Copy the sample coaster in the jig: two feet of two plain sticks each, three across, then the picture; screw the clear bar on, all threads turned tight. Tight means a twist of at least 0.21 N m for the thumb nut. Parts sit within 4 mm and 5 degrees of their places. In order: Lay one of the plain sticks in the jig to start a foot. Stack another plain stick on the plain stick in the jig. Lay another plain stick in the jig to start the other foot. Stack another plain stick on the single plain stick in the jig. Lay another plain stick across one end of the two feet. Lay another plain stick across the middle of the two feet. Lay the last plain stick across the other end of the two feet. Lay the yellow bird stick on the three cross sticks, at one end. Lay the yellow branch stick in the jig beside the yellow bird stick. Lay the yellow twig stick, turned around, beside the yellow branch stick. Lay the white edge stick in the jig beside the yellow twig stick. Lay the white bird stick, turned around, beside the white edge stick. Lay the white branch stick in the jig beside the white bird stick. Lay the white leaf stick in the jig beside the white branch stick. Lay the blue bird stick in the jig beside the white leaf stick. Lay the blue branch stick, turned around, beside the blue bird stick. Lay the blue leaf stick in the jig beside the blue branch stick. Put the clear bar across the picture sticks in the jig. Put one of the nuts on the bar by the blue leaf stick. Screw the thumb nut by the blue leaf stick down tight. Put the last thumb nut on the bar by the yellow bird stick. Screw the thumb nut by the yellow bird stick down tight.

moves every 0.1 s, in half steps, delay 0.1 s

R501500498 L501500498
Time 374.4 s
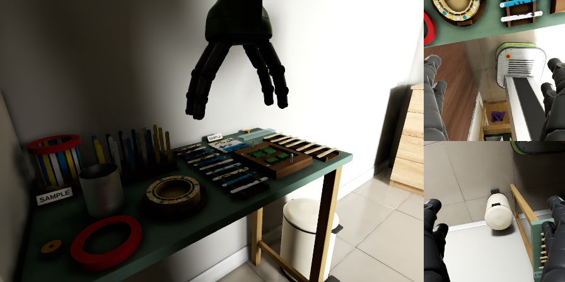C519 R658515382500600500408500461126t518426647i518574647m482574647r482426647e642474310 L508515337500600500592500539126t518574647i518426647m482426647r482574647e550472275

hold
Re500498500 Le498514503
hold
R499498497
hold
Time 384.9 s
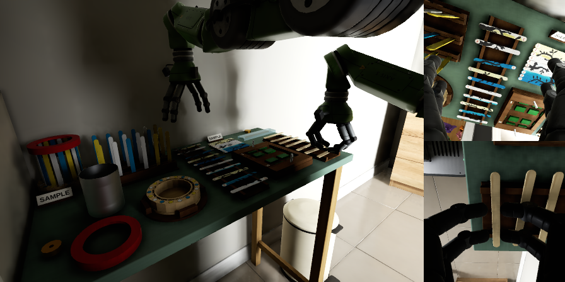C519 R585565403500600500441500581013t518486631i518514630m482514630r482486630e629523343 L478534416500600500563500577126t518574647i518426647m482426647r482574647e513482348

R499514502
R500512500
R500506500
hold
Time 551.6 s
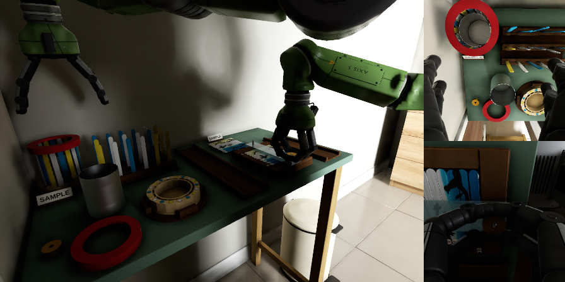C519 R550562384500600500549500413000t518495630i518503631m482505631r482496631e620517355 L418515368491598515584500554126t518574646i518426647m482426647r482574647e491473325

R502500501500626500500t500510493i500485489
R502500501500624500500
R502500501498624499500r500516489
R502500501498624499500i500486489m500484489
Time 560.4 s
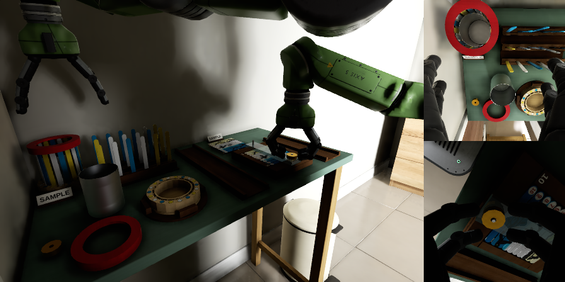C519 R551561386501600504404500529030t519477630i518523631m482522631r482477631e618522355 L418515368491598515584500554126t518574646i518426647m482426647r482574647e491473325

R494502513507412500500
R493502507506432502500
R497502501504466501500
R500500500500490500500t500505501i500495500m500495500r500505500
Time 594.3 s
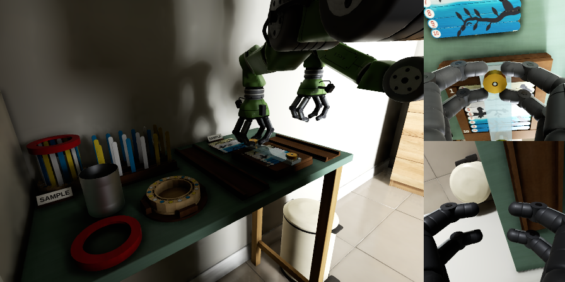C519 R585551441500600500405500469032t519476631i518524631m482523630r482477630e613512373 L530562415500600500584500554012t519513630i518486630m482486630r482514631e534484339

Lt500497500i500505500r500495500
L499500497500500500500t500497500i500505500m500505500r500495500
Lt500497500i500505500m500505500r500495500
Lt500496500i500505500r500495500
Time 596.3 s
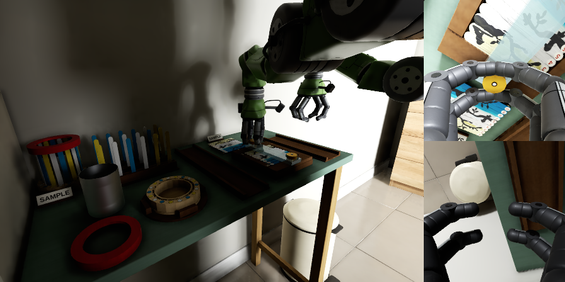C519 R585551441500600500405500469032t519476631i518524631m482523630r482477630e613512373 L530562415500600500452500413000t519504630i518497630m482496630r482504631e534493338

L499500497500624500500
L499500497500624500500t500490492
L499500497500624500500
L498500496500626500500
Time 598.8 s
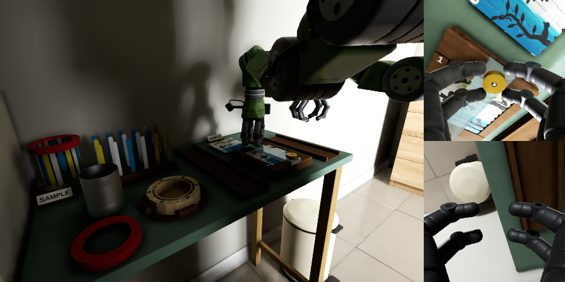C519 R585551441500600500405500469032t519476631i518524631m482523630r482477630e613512373 L530562415500600500536500593018t519517631i518483630m482483631r482517631e534503338

L499498497500402500500
L499500497500378500500
L501500498500376500500
L501500498500374500500
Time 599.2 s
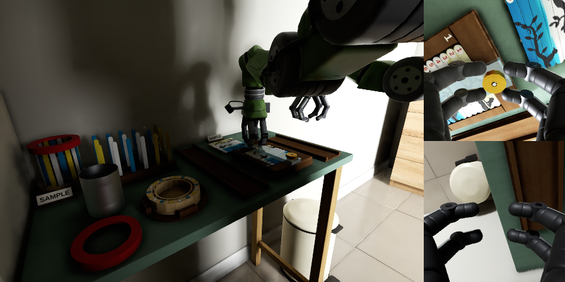C519 R585551441500600500405500469032t519476631i518524631m482523630r482477630e613512373 L530562415500600500481500598018t519517631i518483630m482483631r482517631e534501338

L501498498500376500500
L499498497500376500500
L499498497500376500500
L499498497500376500500
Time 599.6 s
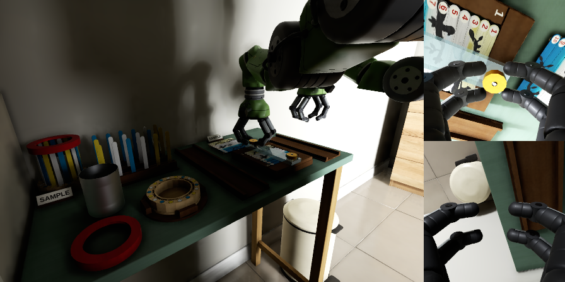C519 R585551441500600500405500469032t519476631i518524631m482523630r482477630e613512373 L530562415500600500412500547018t519517631i518483630m482483631r482517631e534498338

L499498497500376500500
L499500497500376500500
L501500498500376500500
L501498498500374500500
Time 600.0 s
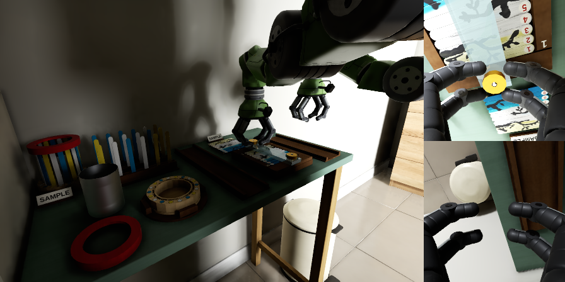C519 R585551441500600500405500469032t519476631i518524631m482523630r482477630e613512373 L530562415500600500408500462018t519517631i518483630m482483631r482517631e534494338

L499498497500376500500
L499500497500376500500
L499500497500376500500
L501498498500376500500
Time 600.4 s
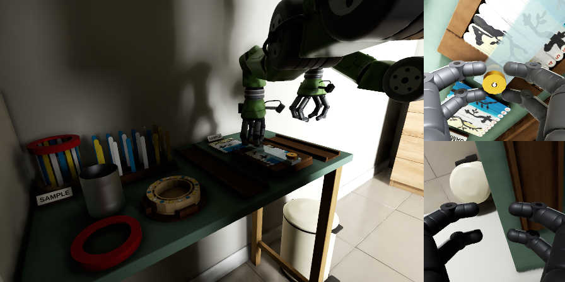C519 R585551441500600500405500469032t519476631i518524631m482523630r482477630e613512373 L530562415500600500472500404018t519517631i518483630m482483631r482517631e534490338

L499498497500376500500e499492502
L501498498500376500500e500504500
L499498497500374500500
L501498498500374500500e500500500
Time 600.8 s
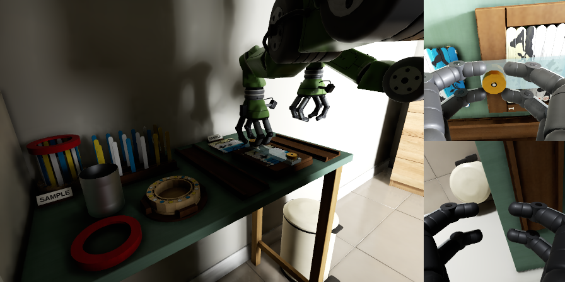C519 R585551441500600500405500469032t519476631i518524631m482523630r482477630e613512373 L530562415500600500557500418018t519517631i518483630m482483631r482517631e534489339

L498498499500376500500
L499500497500376500500
L499498497500376500500t500497500i500503500m500503500r500497500
L501498498500376500500t500495500i500505500m500505500r500495500
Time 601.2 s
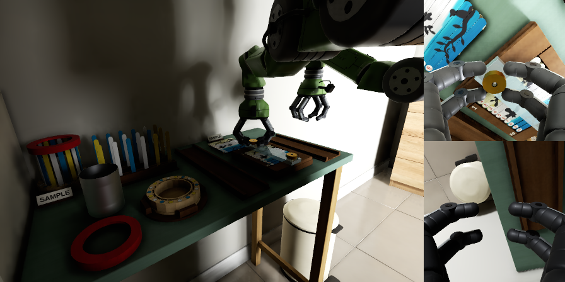C519 R585551441500600500405500469032t519476631i518524631m482523630r482477630e613512373 L530562415500600500600500492018t519517631i518483630m482483631r482517631e534487339

L501498498500384500500r500495500
L501498498500424500500t500496500i500505500m500505500r500495500
Lt500497500i500505500m500505500r500495500
Lt500497500i500505500m500505500r500495500
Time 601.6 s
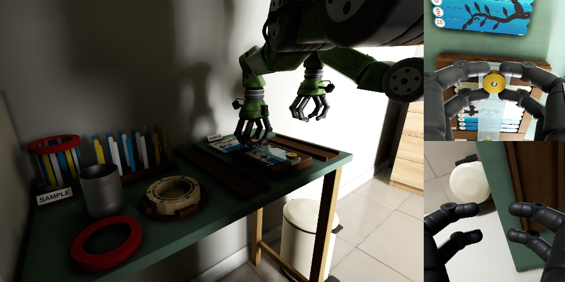C519 R585551441500600500405500469032t519476631i518524631m482523630r482477630e613512373 L530562415501600500578499563009t519512631i518488631m482487631r482512631e534484339

L499500497t500497500i500499500m500505500r500495500
Lt500496500m500505500r500495500
Lt500496500m500500499r500495500
Re499498502 L501500498500526500500t500500499i500502499m500501499r500499499e500520500
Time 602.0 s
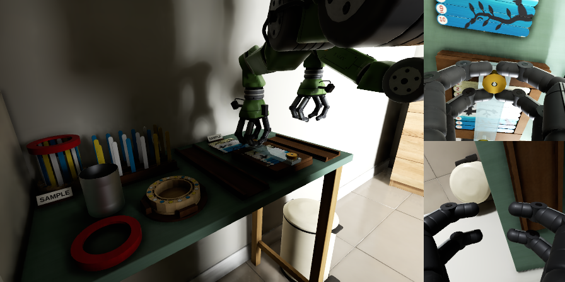C519 R585551441500600500405500469032t519476631i518524631m482523630r482477630e613512373 L530562415501600500576499564004t519509631i518489631m482492631r482508631e534484339

L499500497500574500500t500495495i500513493m500511493r500490493
L499498497502610501500t500490492i500521487m500519487r500483487
L498498499502622501500t500485489i500525482m500525481r500476481
L501498498500624500500i500521484
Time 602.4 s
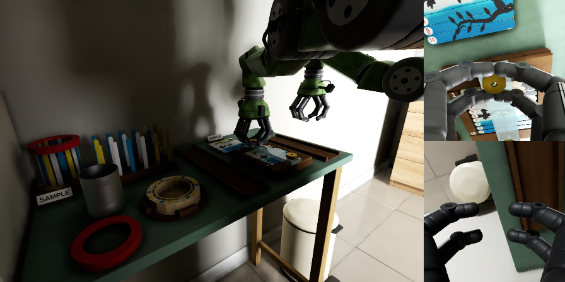C519 R585551442500600500405500469032t519476631i518524631m482523630r482477630e613512373 L530562415500600500593500536000t519506629i518493629m482494630r482506630e534488339

L501496498500624500500t499487491i500521485
L501498498500626500500t499486490i500521484m500523482r500476481
L501498498500626500500i500522484
L501498498500624500500i500522483m500524481r500475481
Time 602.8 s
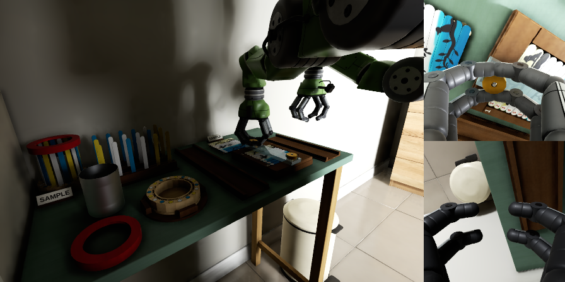C519 R585551441500600500405500469032t519476631i518524631m482523630r482477630e613512373 L530562415500600500581500441000t518504629i518495629m482495630r482505630e534491338

L499498497500624500500t500486489
L499500497500624500500
L501500498500624500500t500487490i500520484m500522482r500478482
L501500498500626500500t500488491i500519486m500521484r500480484
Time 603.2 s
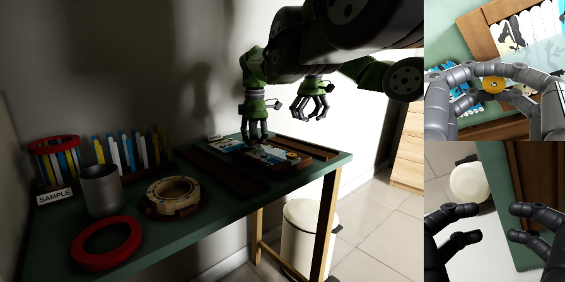C519 R585551441500600500405500469032t519476631i518524631m482523630r482477630e613512373 L530562415500600500505500400000t518504629i518495630m482496631r482504631e534494338

L501500498500626500500
L501500498500624500500
L501500498498624499500t500489492i500518487m500520485r500480485
L501500498500624500500m500519485
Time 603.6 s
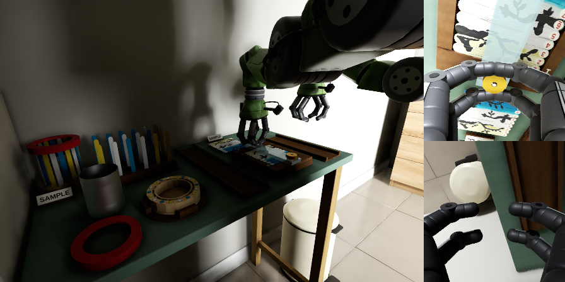C519 R585551441500600500405500469032t519476631i518524631m482523630r482477630e613512373 L530562415499600500434500425000t518504630i518495630m482496631r482504631e535497338

L501500498500624500500m500519486r500481486
L501500498500626500500i500517488
L501500498500626500500m500518486
L501500498500624500500r500482486
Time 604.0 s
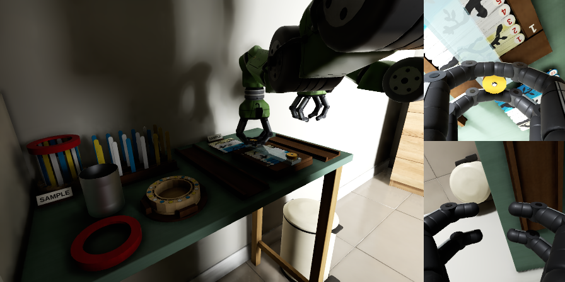C519 R585551441500600501405500469032t519476631i518524631m482523630r482477630e613512373 L530562415500600500400500504000t518504630i518495630m482496631r482504631e534500338

L501500498500624500500t500490493i500516489m500517487r500482487
L501500498500624500500
L501500498500624500500
L501500498500626500500t500492494i500514490m500515489r500485489
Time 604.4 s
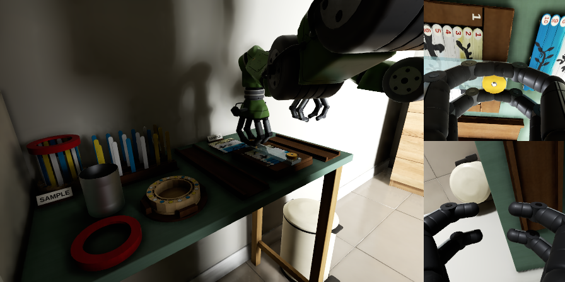C519 R585551441500600500405500469032t519476631i518524631m482523630r482477630e613512373 L530562415500600500449500586000t518503630i518495630m482496631r482504631e534503338

L501500498502626501500t500500497i500504495m500504494r500496494
L499500497502598501500t500510501i500492499m500492498r500508498
L499500497500550500500t500513501i500488501m500487500r500513500
L501498498t500512502i500487502
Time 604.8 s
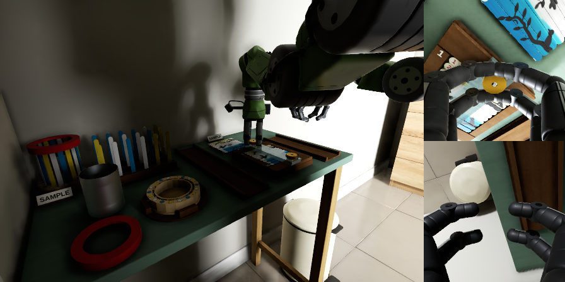C519 R585551441500600500405500469032t519476631i518524631m482523630r482477630e613512373 L530562415500600500530500595000t518505629i518495629m482495629r482505629e534506338

Lt500508501i500491502m500490502r500509502
Lt500502500i500496501m500496501r500503501
Li500499500m500499500r500501500
L499498497500474500500
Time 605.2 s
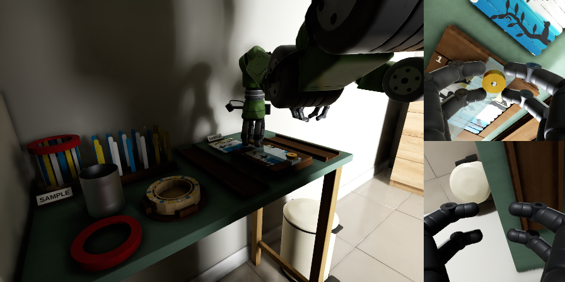C519 R585551441500600500405500469032t519476631i518524631m482523630r482477630e613512373 L530562415500600500536500593020t518518631i518482631m482482631r482517631e534506338

L499498497500426500500
L499500497500390500500
L498500499500378500500
L498498499500376500500
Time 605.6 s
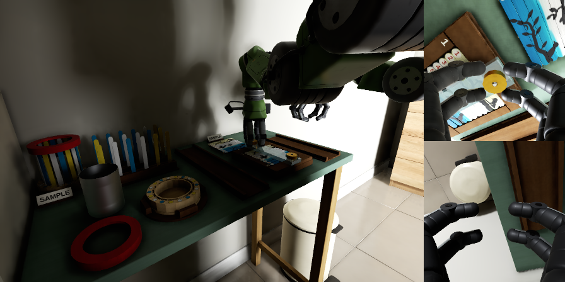C519 R585551441500600500405500469032t519476631i518524631m482523630r482477630e613512373 L530562415500600500492500600019t518517631i518483631m482483630r482517631e534504338

L501498498500376500500
L501498498500376500500
L501498498500376500500
L499498497500374500500
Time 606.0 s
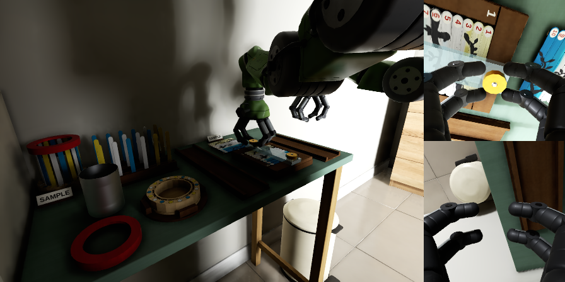C519 R585551441500600500405500469032t519476631i518524631m482523630r482477630e613512373 L530562415500600500425500566019t518517631i518483631m482483630r482517631e534501338

L499500497500374500500
L499500497500376500500
L501498498500376500500
L501498498500376500500
